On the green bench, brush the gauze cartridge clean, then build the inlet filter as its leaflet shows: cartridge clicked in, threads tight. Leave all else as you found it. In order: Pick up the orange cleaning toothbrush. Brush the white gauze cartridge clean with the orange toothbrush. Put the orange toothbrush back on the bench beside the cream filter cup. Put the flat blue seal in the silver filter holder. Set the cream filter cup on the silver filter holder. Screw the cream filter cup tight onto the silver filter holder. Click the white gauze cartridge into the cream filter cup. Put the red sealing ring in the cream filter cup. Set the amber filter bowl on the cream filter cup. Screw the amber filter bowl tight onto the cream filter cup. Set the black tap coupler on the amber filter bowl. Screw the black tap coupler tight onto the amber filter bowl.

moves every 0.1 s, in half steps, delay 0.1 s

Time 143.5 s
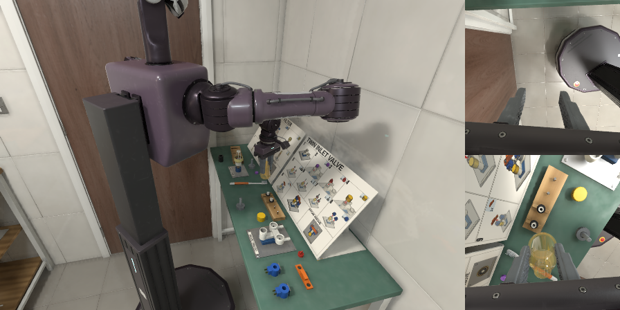C529 R534635463501600500430500428034e567542403 L443648519500600500510500400048e381546543

R450490602500452500500e460468621
R450490602500452500500e453478613
R449492600502452501500e449494600
R449492600502454501500e441494593
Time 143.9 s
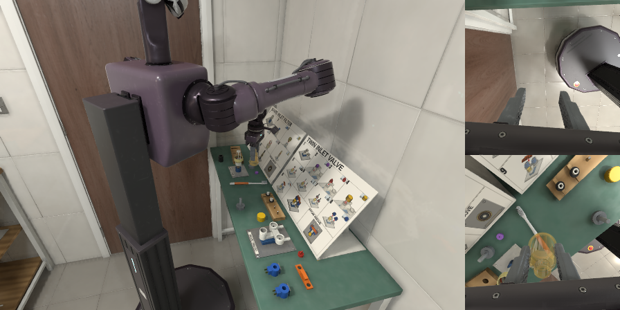C529 R523634487501600499461499408034e559535430 L443648519500600500510500400048e381547543

R449492600502454501500
R451490596502454501500
R456492586502458501500
R469494563501470498500
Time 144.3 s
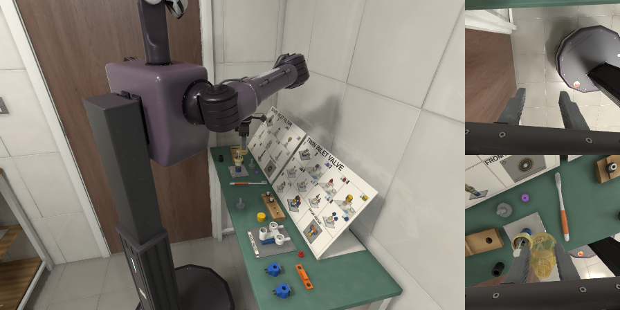C529 R512632510500600499496499400034e545533450 L443648519500600500510500400048e381547543

R480496537501482498500
R492496514502490501500
hold
R502498496
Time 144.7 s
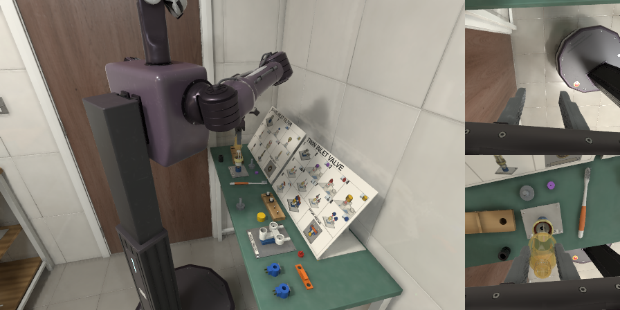C529 R507631521500600500513499401034e536533458 L443648519500600500510500400048e381547543

hold
R499500497
R502508496
R505518496
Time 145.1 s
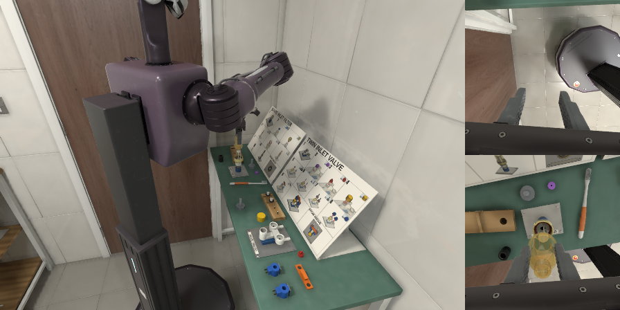C529 R507631520500600500513500401034e536533458 L443648519500600500510500400048e381547543

R506536494
R503550495
R500550496
R499540497
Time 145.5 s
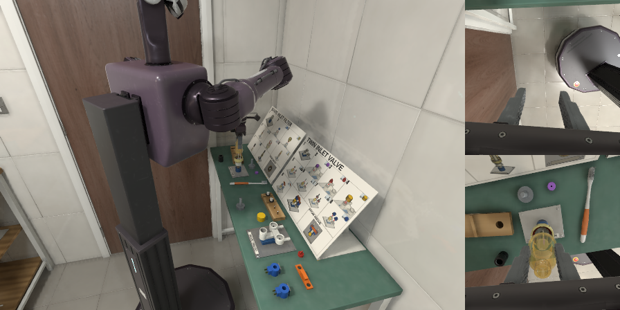C529 R508639520500600500513500401034e536538459 L443648519500600500510500400048e381547543

R499530497
R499520497
R500512496
R500506496500508500500
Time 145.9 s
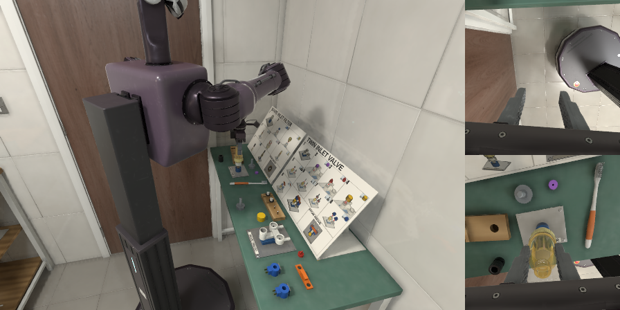C529 R508647520500600500513500401034e535542460 L443648519500600500510500400048e381547543

R500506496500544500500
R500506496500582500500
R499506497500598500500
R501506498502602501500
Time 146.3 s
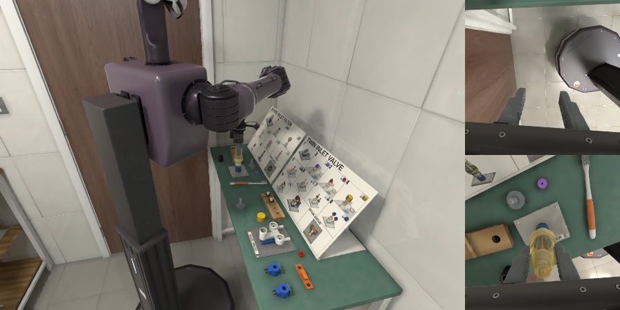C529 R508647520500600500481500402034e536545460 L443648519500600500510500400048e381547543

R501506498502602501500
R501506498500602500500e499518502
R501504498500602500500e498508499
R503504499502602501500e500506500
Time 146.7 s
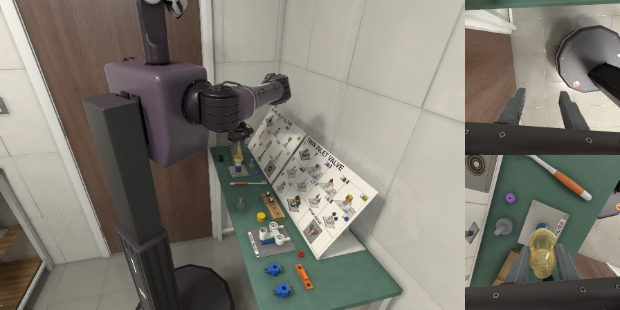C529 R508647520500600499418500443034e537550459 L443648518500600500510500400048e381547543

R503504499501604498500e496502503 Le502500501
R503504499501604498500e496504503
R503504499501604498500e497504501
R504504500501602498500e495502504
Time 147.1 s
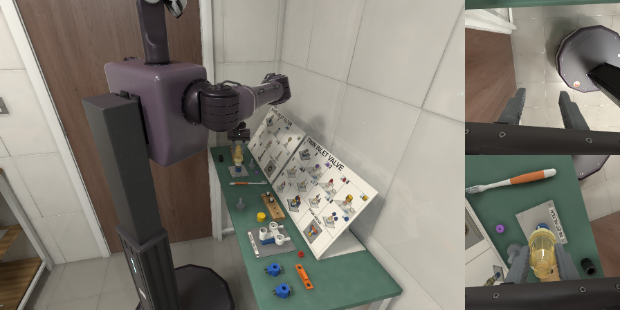C529 R507647520500600500401500517034e538551458 L443648518500600500510500400048e382547543

R504504500501602498500e495504504
R504504500501604498500e495502504
R505504498501604498500e498502499
R505504498501602498500e497498501
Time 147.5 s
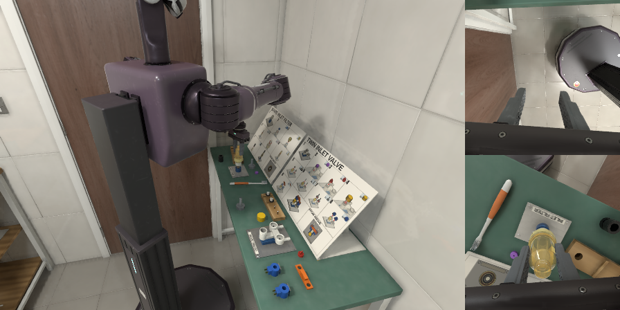C529 R507647520499600500442500581034e537551458 L443648519500600500510500400048e381547543

R505504498501602498500e497502501
R505504498501604498500e497504501
R506504497501604498500e496502507
R506502497498602499500e495506504
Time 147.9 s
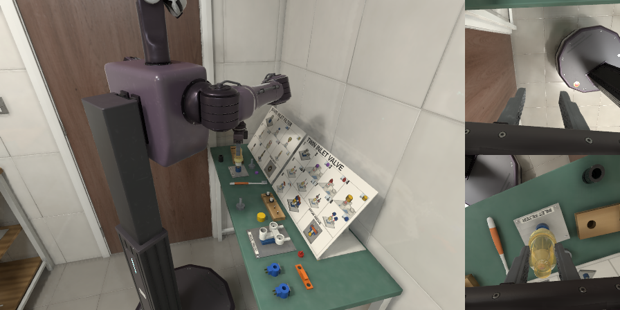C529 R507647520499600500515500599034e538550458 L443648519500600500510500400048e382547543

R506502497498602499500e495502502
R506502497501604498500e497506505
R506502494498604499500e496506503
R506502494498602499500e495506504
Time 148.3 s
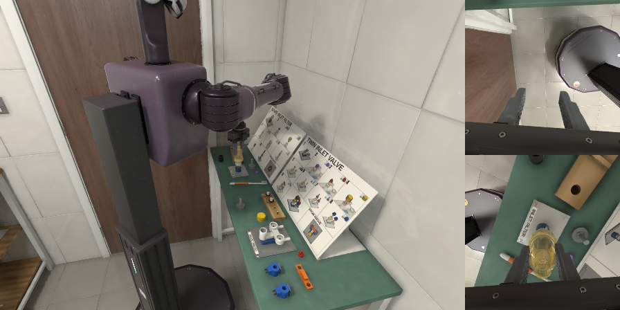C529 R507647520500600500580500560034e538551458 L443648519500600500510500400048e382547543

R506502494498602499500e494504506
R504502493500602500500e497502505
R504502493500602500500e497502505
R503502495498596499500e495512502
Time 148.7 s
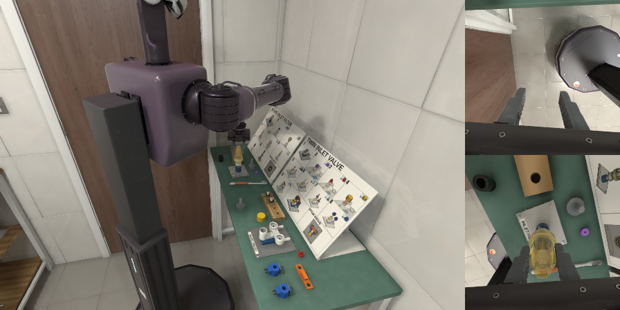C529 R508648521500600500599500487034e538551458 L443648519500600500510500400048e381547543

R503502495498560499500
R503502495500522500500
hold
hold
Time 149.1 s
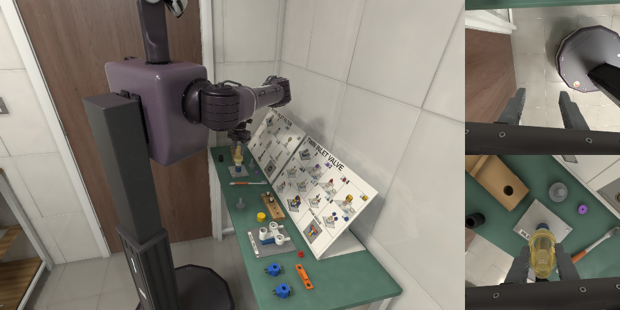C529 R508648521500600500583500444034e538553458 L443648519500600500510500400048e382546543

R501502494500500500514
R501502494500500500509
hold
hold
hold
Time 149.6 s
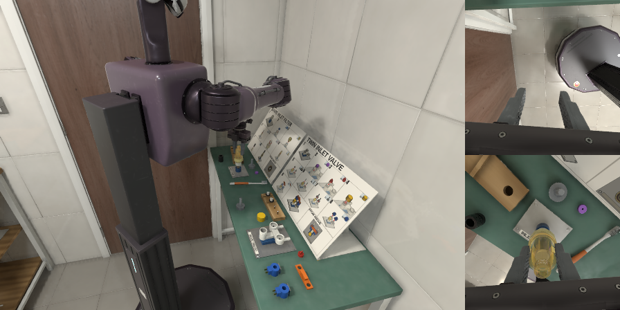C529 R508648520500600500583500444038e538553458 L443648519500600500510500400048e382546543

hold
hold
hold
R499496497500498500500
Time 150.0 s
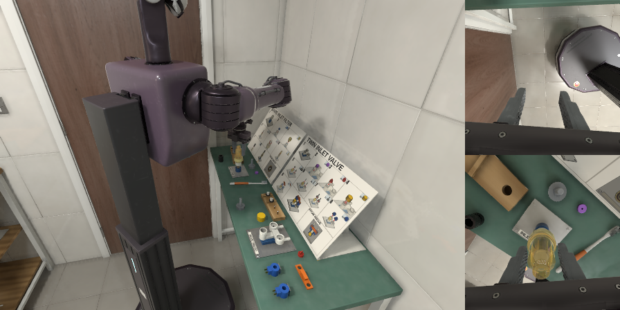C529 R508648520500600500583500444043e538553458 L443648519500600500510500400048e382546543

R499496497500486500500
R497496496500468500500
R497498496500438500500
R500498496500412500500
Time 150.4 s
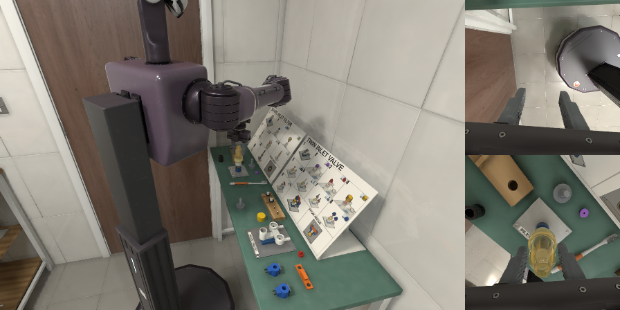C529 R507648520500600500592500460043e538552458 L443648519500600500510500400048e381546543

R500498496500400500500e490470510
R499498497500398500500
R499498497500398500500
R499498497500398500500e484468509
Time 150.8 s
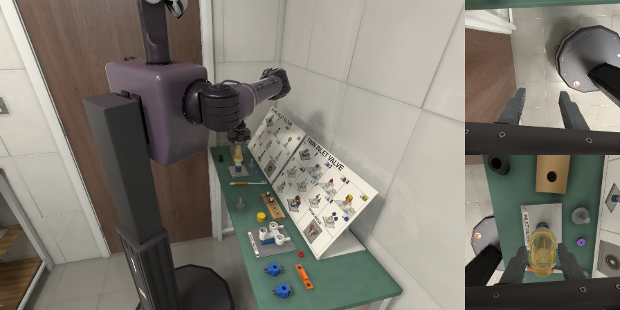C529 R507648520500600500594500535043e536546459 L443648519500600500510500400048e381547543

R500498496500398500500
R500498496500398500500
R500498496500398500500
R502498496502398501500
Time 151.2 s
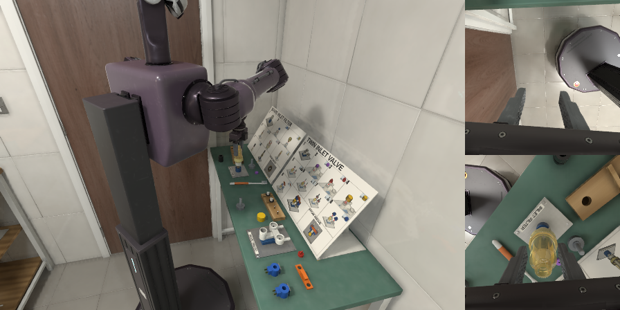C529 R507648520500600500541500591043e533539461 L443648519500600500510500400048e381547543

R502500496502398501500e488486505
R499500497500398500500e493502505
R499498497500398500500e499506502
R502498496500400500500e499506502
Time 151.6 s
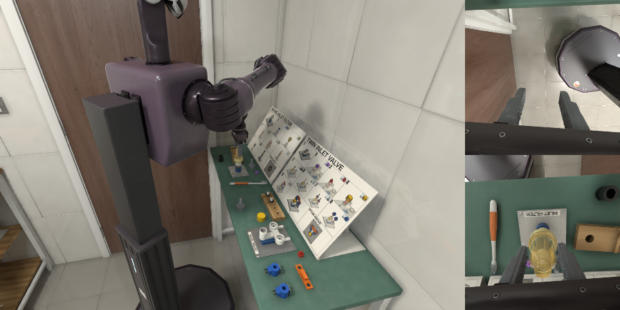C529 R507648520500600500465500594043e531536462 L443648519500600500510500400048e381547543

R501498498500398500500e496502503
R499498497500398500500e494500503
R499498497500398500500e500502500
R500498496500398500500e499506502
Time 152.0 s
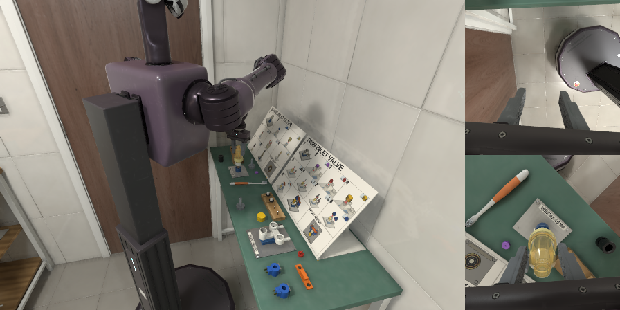C529 R507648520500600500409500541043e531536462 L443648519500600500510500400048e381547543

R502498496500398500500e496500503
R501500498502398501500e496502503
R501500498502398501500e496502503
R500498496500398500500e496504503
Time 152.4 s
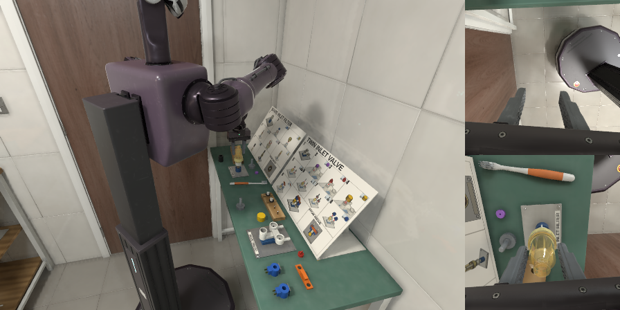C529 R507648520500600500406500465043e531536462 L443648519500600500510500400048e381547543

R500498496500398500500e499506502
R500498496500398500500e499506502
R500498496500398500500e495506504
R499498497500398500500e499506502
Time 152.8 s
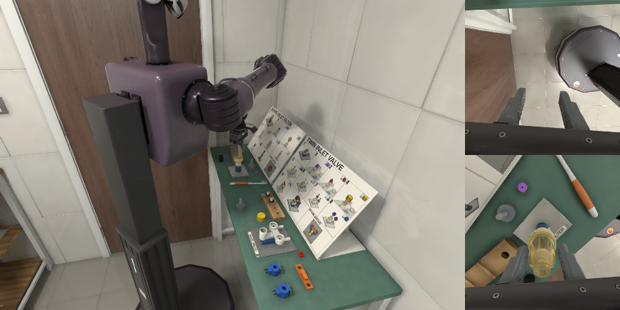C529 R508648520500600500459500409043e531536462 L443648519500600500510500400048e381547543

R499498497500398500500
R501500498500406500500
R502498496500442500500
R500498496
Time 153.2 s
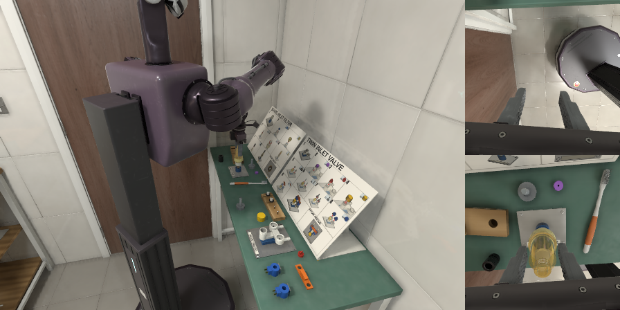C529 R508648520500600500529500404043e529533462 L443648519500600500510500400048e381547543

R500498496500498500500
R500500496500500500460
R499500497500500500460
R499498497500500500460
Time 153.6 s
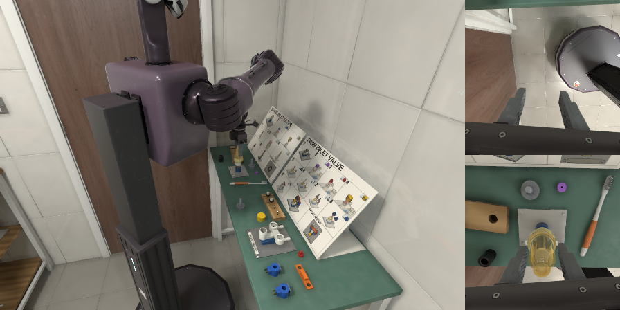C529 R508648520500600500533500405043e529533462 L443648519500600500510500400048e381547543

hold
R500498496500502500490
R500498496500502500490
R500498496500502500490
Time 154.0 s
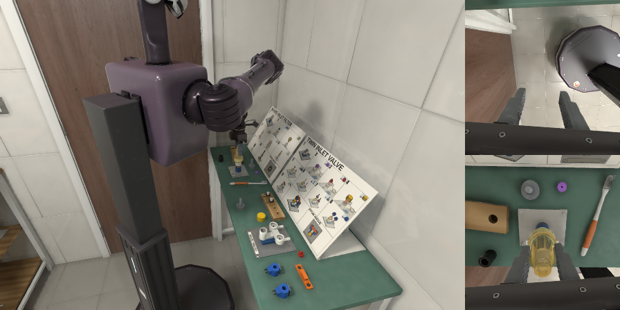C529 R507648520500600500532500405034e529533462 L443648519500600500510500400048e381547543

R500500496500514500500
R500500496500532500500
R500500496500564500500
R500500496500592500500
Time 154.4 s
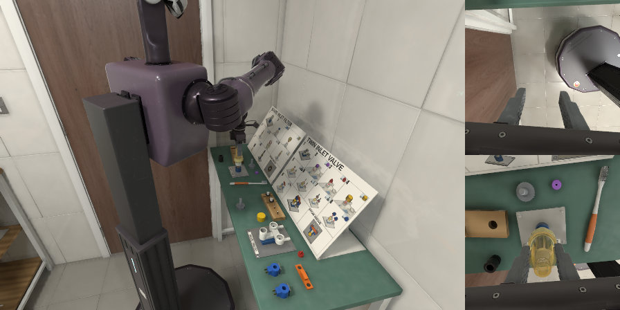C529 R507648520500600500514500401034e530534462 L443648519500600500510500400048e381547543

R500500496502602501500
R500500496500604500500
R500500496500606500500
R500500496500606500500
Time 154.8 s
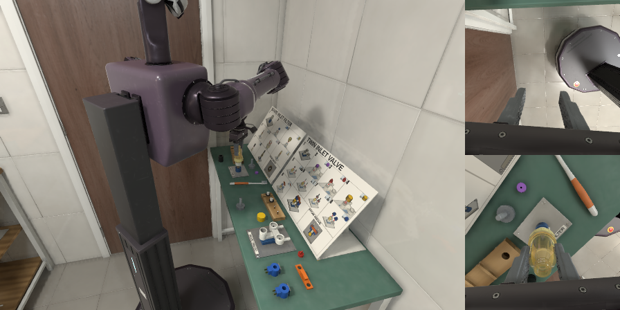C529 R507648520500600500440500420034e534541461 L443648519500600500510500400048e381547543

R500500496500606500500
R500500496501606498500
R500500496500606500500
R500500496500606500500e502522496
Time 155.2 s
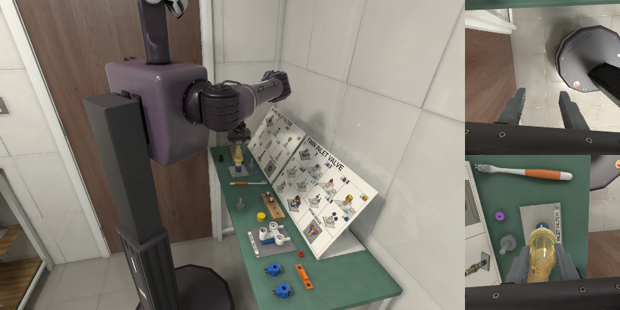C529 R508648520500600500401500489034e537548459 L443648519500600500510500400048e381547543

R500500496500604500500e497510505
R500500496500604500500e495500504
R500500496500606500500e496504503
R500500496500606500500e496504507
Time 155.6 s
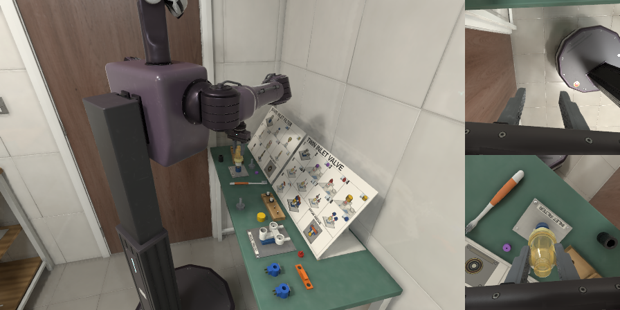C529 R508648520500600500424500564034e538551458 L443648519500600500510500400048e381547543

R500498496500606500500e495500504
R500498496500606500500e496504503
R500498496498604499500e492502507
R500498496500604500500e495504504
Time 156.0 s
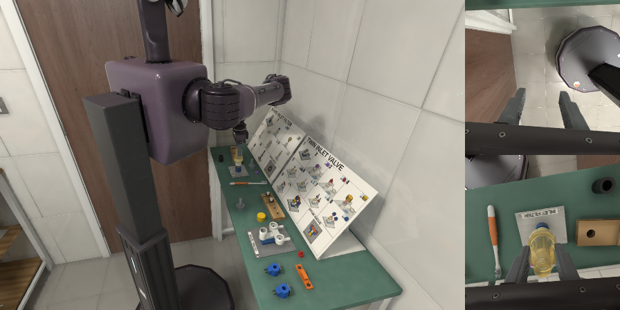C529 R508648520500600500494500600034e538551458 L443648519500600500510500400048e382546543

R500498496500606500500e496500503
R500498496498606499500e491498509
R500498496500606500500e495502504
R500498496500606500500e495500504
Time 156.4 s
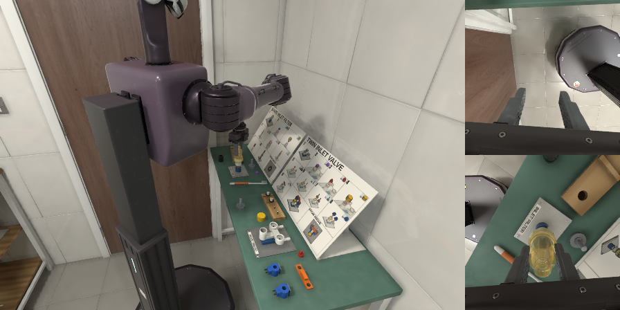C529 R508648520500600500568500573034e538551458 L443648519500600500510500400048e381547543

R499498497500606500500e493498505
R499498497500606500500e494506506
R499498497500606500500e494504506
R500496496500604500500e498506499
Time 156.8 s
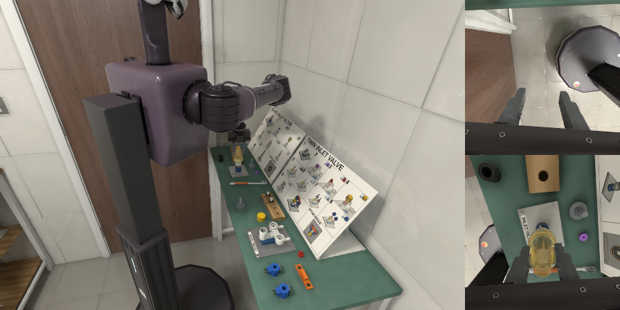C529 R508648520500600500600500500034e538551458 L443648519500600500510500400048e381547543

R500496496500604500500
R500496496500598500500
R500496496500562500500
R500496496500522500500
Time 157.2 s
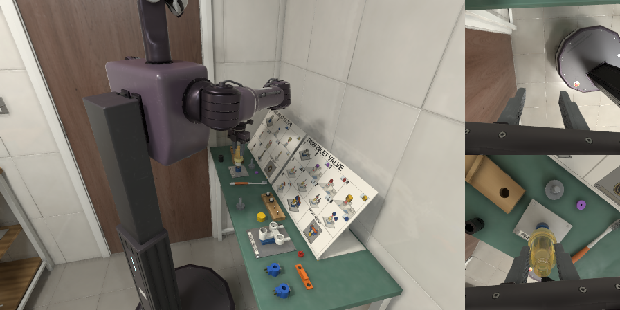C529 R507648520500600500574500433034e538555457 L443648519500600500510500400048e382546543

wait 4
R500496496500500500514
R500496496500500500510
hold
hold
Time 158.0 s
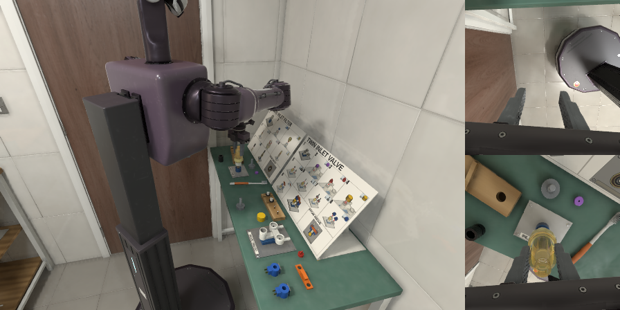C529 R507648520500600500572500430034e538556457 L443648519500600500510500400048e382546543

hold
hold
R501500498500492500500
R501500498500478500500
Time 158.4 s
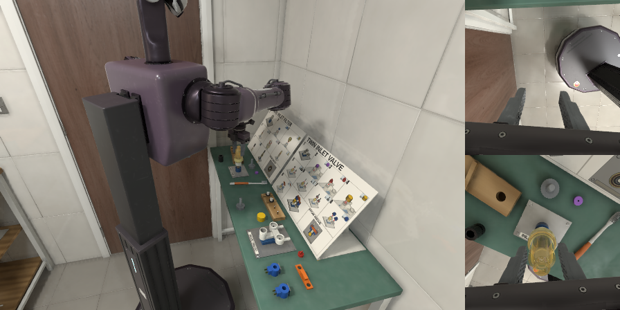C529 R508648520500600500572500431044e538556457 L443648519500600500510500400048e382546543

R499500497500454500500e494484508
R500500496500424500500
R499498497500406500500
R499496497500402500500
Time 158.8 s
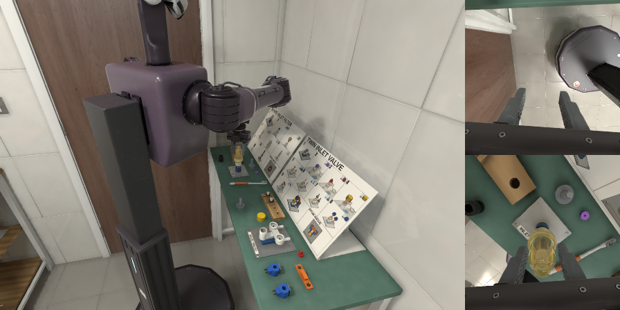C529 R508648520500600500595500469044e538553458 L443648519500600500510500400048e381547543

R500498496500400500500e490470510
R500498496500400500500
R499498497500402500500
R499500497499402502500e486472509
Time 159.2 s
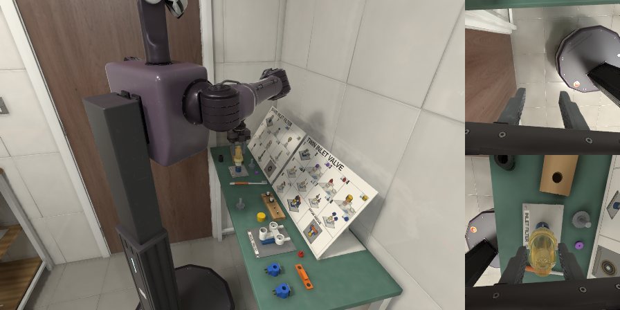C529 R507648520501600500590500543044e536546460 L443648519500600500510500400048e381547543

R501498498502400501500
R501498498502400501500
R500498496500402500500e479470509
R500498496500402500500
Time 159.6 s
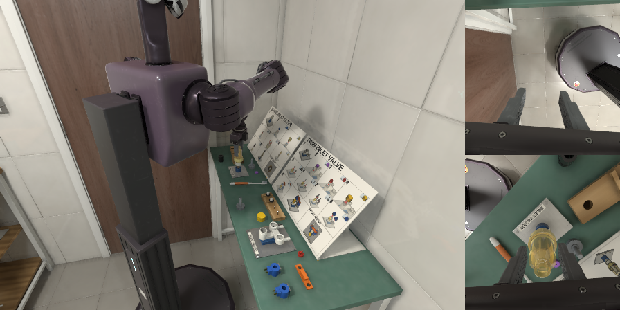C529 R507648520500600500535500594044e533540461 L443648519500600500510500400048e381547543

R500498496500402500500e488488505
R499498497500400500500e500502500
R502498496500400500500e502510501
R504498497500402500500e499506502
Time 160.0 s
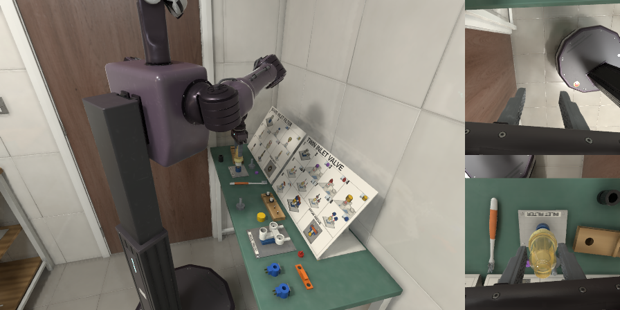C529 R507648520500600500460500592044e531536462 L443648519500600500510500400048e381547543

R501500498502424501500e499506502
R499500497502464501500
R497498496500492500500
hold
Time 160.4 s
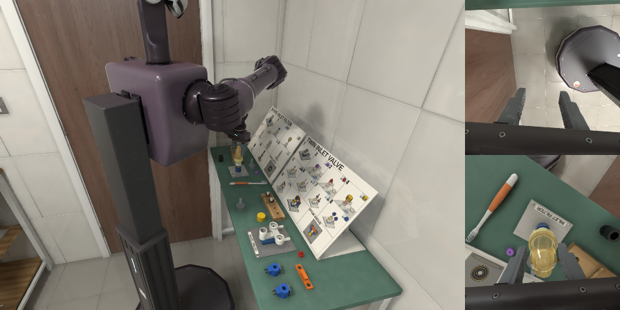C529 R508648520500600500425500566044e532537462 L443648519500600500510500400048e381547543

R499498497500500500460
R502498496500500500460
R502498496500500500460
R500498496500502500460
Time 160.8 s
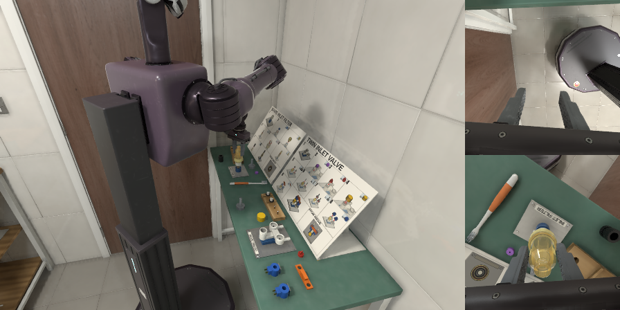C529 R507648520500600500424500566035e531537462 L443648519500600500510500400048e381547543

hold
hold
R500500496500506500500
R500502496500520500500
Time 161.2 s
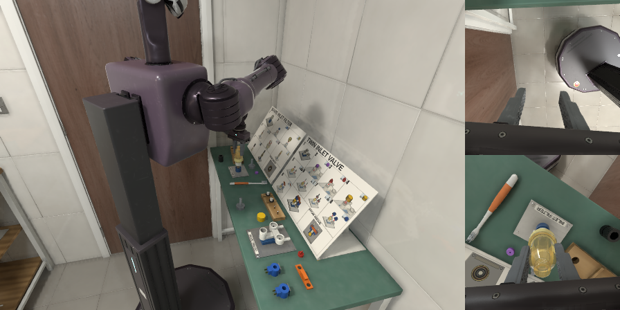C529 R507648520500600499425500567034e531537462 L443648519500600500510500400048e381547543

R500502496500544500500
R500502496500572500500
R500502496501588498500
R500502496501592498500
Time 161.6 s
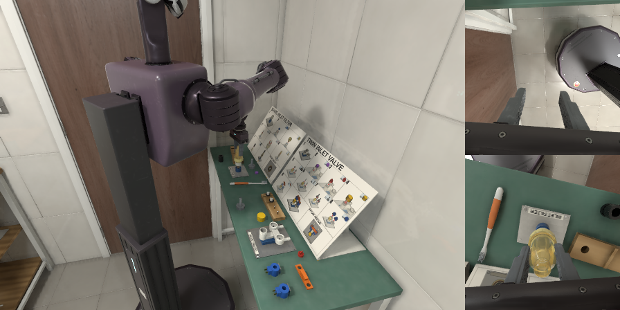C529 R507648520500600500458500591034e533540461 L443648519500600500510500400048e381547543

R500502496500592500500
R500502496500594500500
R500502496500594500500e504526497
R500502496500592500500
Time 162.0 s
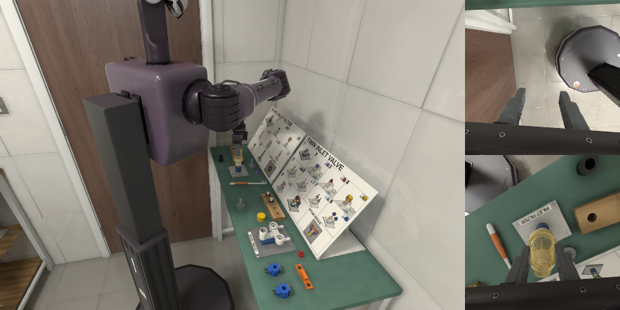C529 R507648520500600500527500596034e536547459 L443648519500600500510500400048e381547543

R500500496500584500500
R500500496502570501500
R500500496502560501500e501508498
R500500496500560500500e494496503
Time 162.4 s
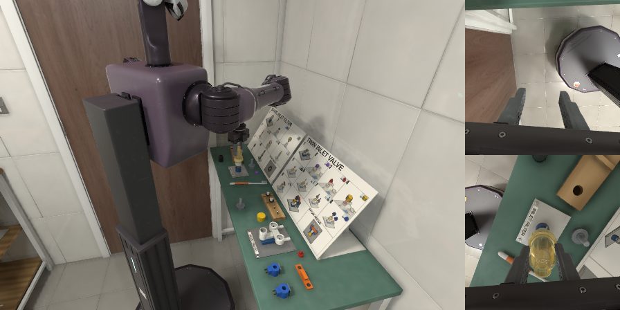C529 R507648520500600500574500567034e538552458 L443648519500600500510500400048e381547543

R500500496500560500500
R500500496500558500500
R500500496500552500500e495502504
R500500496500544500500
